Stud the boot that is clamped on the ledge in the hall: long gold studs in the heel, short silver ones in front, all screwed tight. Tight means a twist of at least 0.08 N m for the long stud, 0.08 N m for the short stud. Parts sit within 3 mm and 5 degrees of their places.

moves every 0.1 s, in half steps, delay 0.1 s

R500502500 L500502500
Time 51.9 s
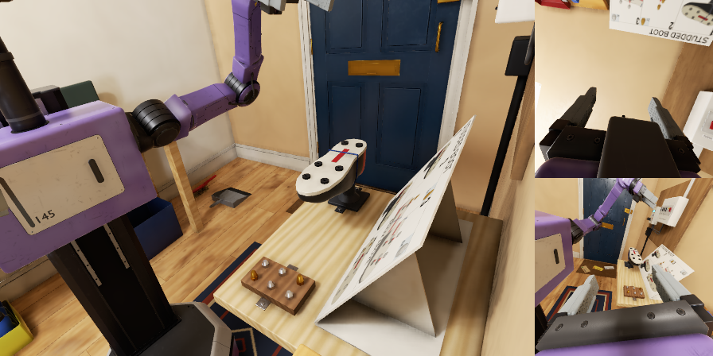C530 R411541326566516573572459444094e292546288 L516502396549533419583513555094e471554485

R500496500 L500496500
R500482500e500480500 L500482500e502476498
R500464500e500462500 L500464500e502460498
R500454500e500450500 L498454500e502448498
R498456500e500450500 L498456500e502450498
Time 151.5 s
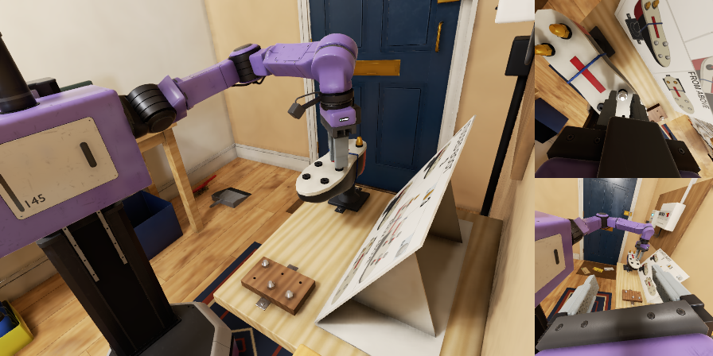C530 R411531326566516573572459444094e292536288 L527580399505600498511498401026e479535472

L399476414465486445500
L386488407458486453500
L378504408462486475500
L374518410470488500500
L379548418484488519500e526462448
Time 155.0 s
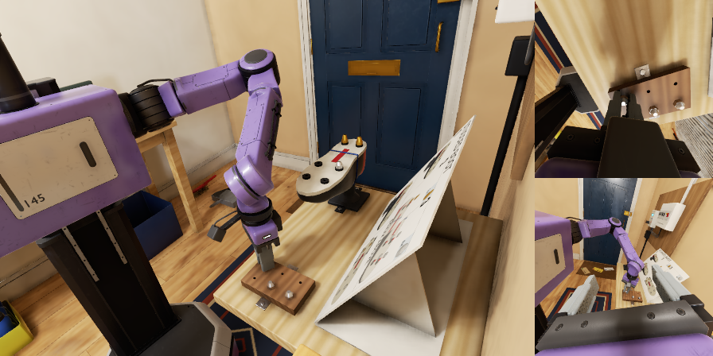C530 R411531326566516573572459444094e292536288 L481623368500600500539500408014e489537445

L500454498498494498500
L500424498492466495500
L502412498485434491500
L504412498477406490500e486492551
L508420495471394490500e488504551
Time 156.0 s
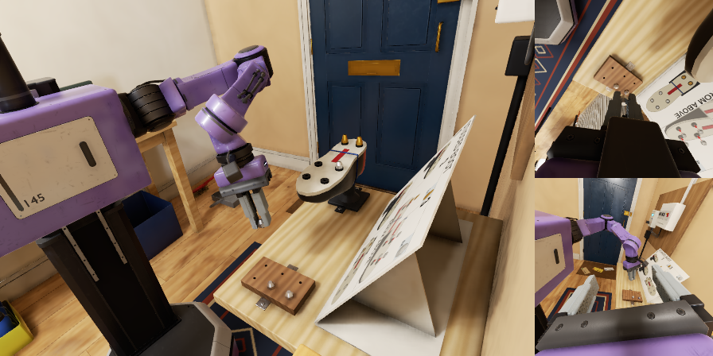C530 R411531326566515573572459444094e292536288 L484592368522595477597479510014e483536464

L523450514457388514500
L526454520457390518500
L526458524460390521500
L529464530462390527500
L531468532464390529500
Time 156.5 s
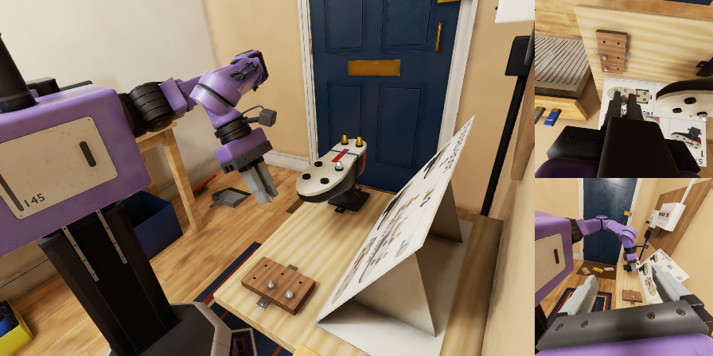C530 R411531326566515573572459444094e291536288 L489581373534590471554507584014e480539472

L533474535464390531500
L535480537464390529500
L537484539464390529500
L538490541466388529500
L536494543470388531500
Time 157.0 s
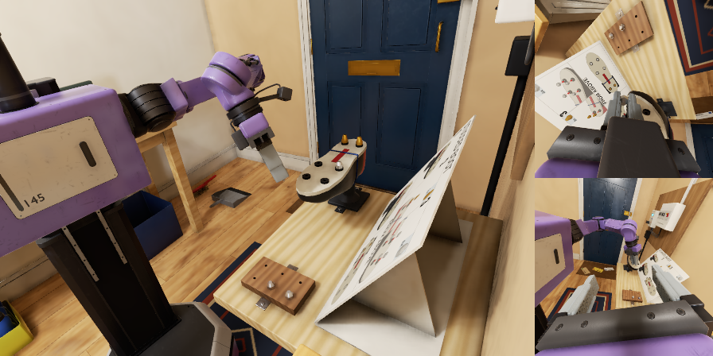C530 R411531326566516573572459444094e291536288 L497576382536590475467537587014e477542478

L536498545473388534500
L536500545477390536500
L536502547481388538500
L536504549485388537500
L536506549489388537500
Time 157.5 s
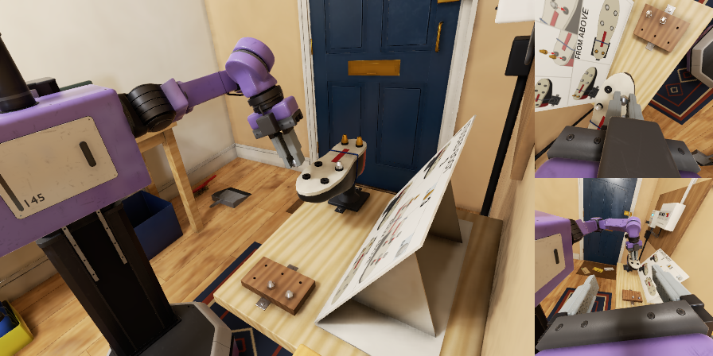C530 R411531326566516573572459444094e291536288 L505575392527596487406529520014e475544479

L536506551493388537500
L539506553497388536500
L539506553501394534500
L538504551502404528500
L534504543504430520500
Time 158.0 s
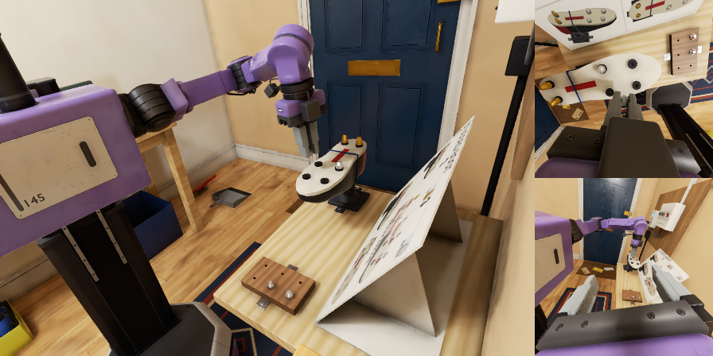C530 R411531326566516573572459444094e291536288 L514576404505600498420503439014e476543479

L527504534503454512500
L516504519502478506500
L507502507
hold
hold
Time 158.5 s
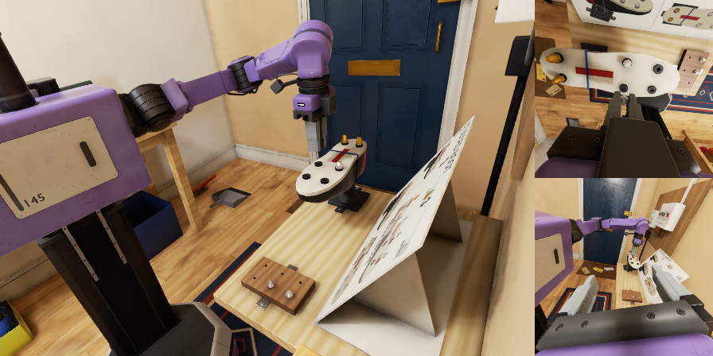C530 R411531326566516573572459444094e291536288 L517576409500600500435500424014e476543479

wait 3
L500518500
L500534498500500498500
L502542500
L502540500
L500528500
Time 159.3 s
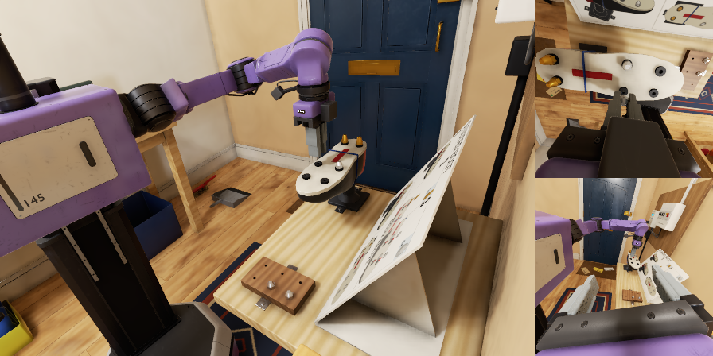C530 R411531326566516573572459444094e291536288 L518581409500600500435500424014e475545479

L498520498
hold
L500508500500504500500
L500504500500524500500
L498504500500550500500
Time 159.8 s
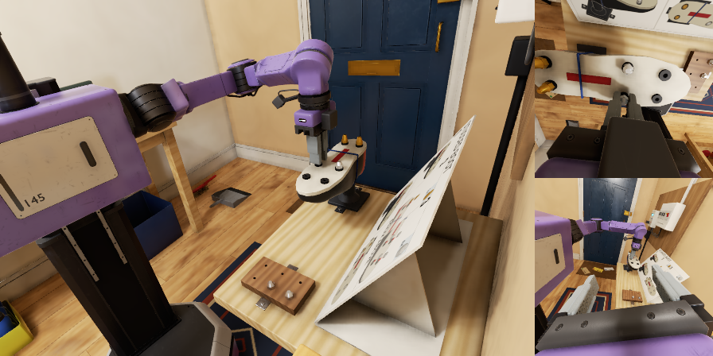C530 R411531326566516573572459444094e292536288 L518584409501600500433500426014e475545480

L498504500500582500500
L500504500500606500500
L500504500500620500500
L500504500502624500500
L500504500502624500500
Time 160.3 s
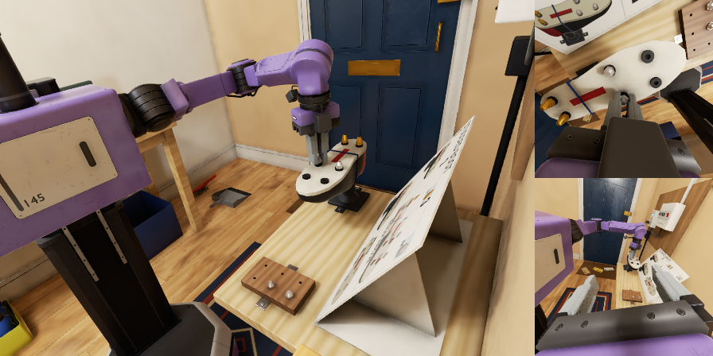C530 R411531326566515573572459444094e291536288 L518584409501600499401500489014e475545480

L500504500500624500500
L500504500500624500500
L500504500500624500500
L500504502500624500500
L502504500500624500500
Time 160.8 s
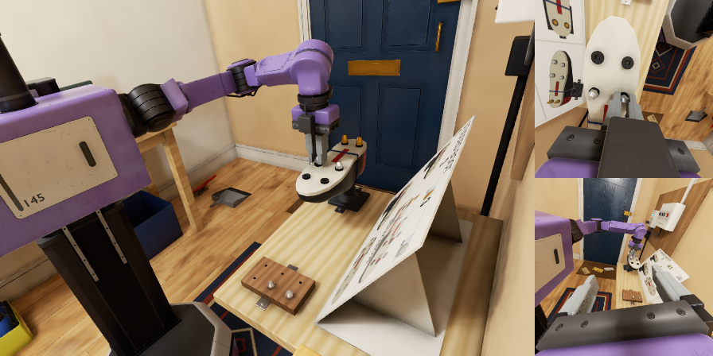C530 R411531326566515573572459444094e291536288 L517585409500600500435500576014e475545480

L502504500500624500500
L502504500500624500500
L502504500500624500500
L502504500500624500500
L502504498498624500500
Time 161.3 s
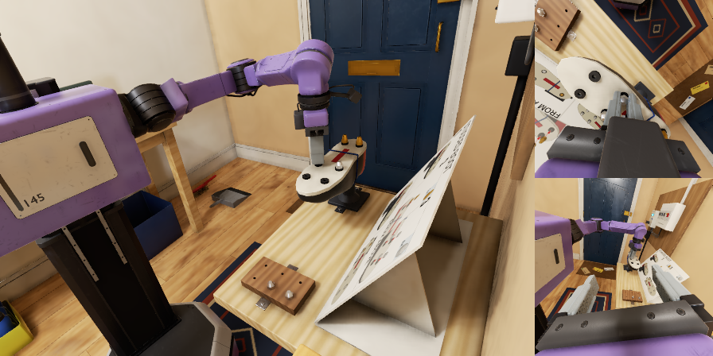C530 R411531326566516573572459444094e292536288 L517585409499600500527500596014e475545480

L502504498498624500500
L502504498498624500500
L502504498500624500500
L500504498500624500500
L500504498498624500500
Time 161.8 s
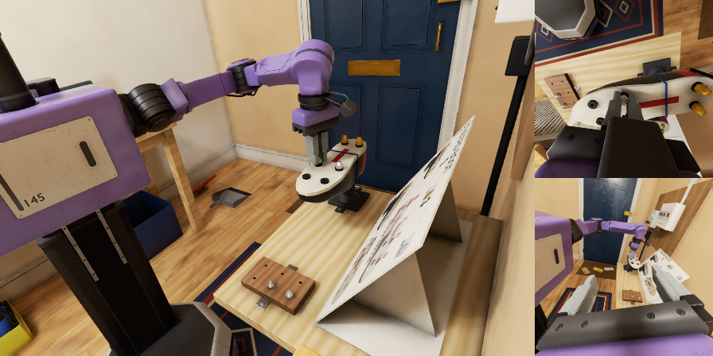C530 R411531326566516573572459444094e292536288 L517585409499600501595500532014e475545480

L500504498498624500500
L500504496498624500500
L500504496500624500500
L498504496500624500500
L498504498500624500500
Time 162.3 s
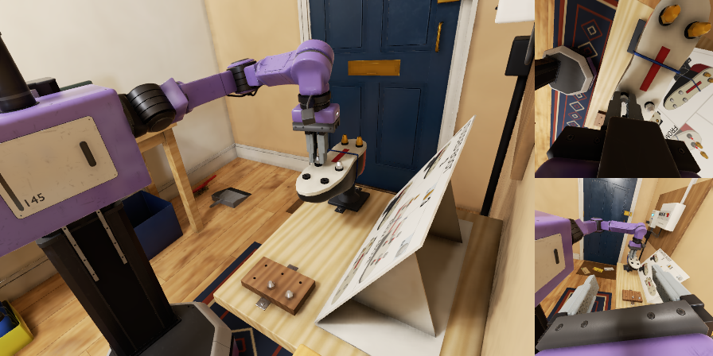C530 R411531326566516573572459444094e292536288 L518585409500600501579500439014e475545480

L498504498500622500500
L498504498500612502500
L498504498500594502500
L498504498500560502500
L498504498500528500500
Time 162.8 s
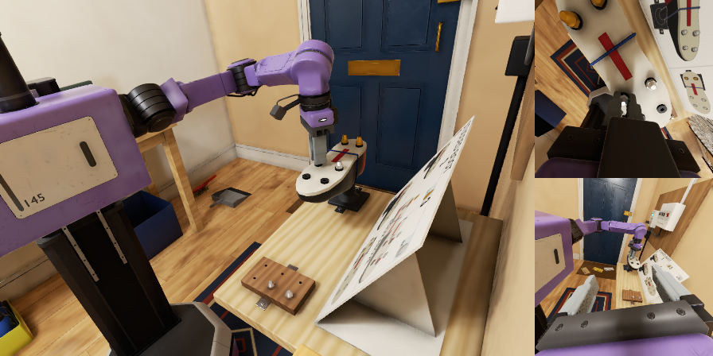C530 R411531326566516573572459444094e291536288 L518585409500600500505500400014e475545480

hold
hold
L500502500
hold
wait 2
L500502500500500500510
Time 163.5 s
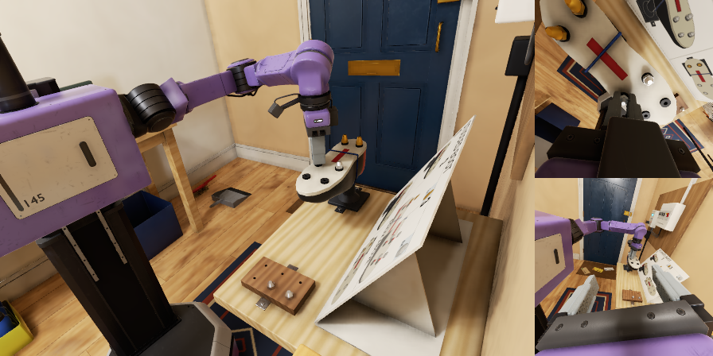C530 R411531326566516573572459444094e291536288 L518585409500600500499500400014e475545480

hold
L500502500500498500500
L498502498500478500500
L498504498500452500500
L498504500500418500500
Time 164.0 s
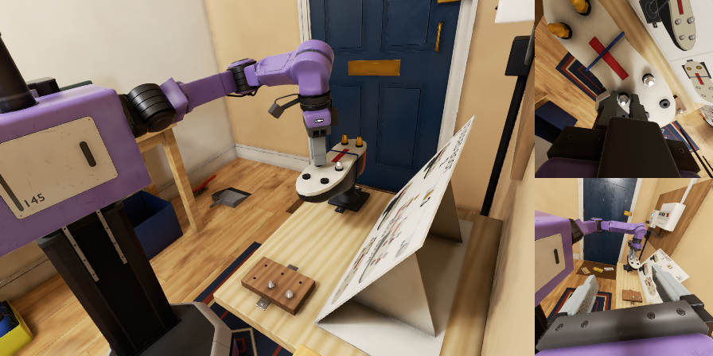C530 R411531326566516573572459444094e291536288 L518585409500600500511500401024e475545480

L498504500500392500500
L498502500500374500500
L500500500500370500500
L500500500498368500500
L500500500498368500500
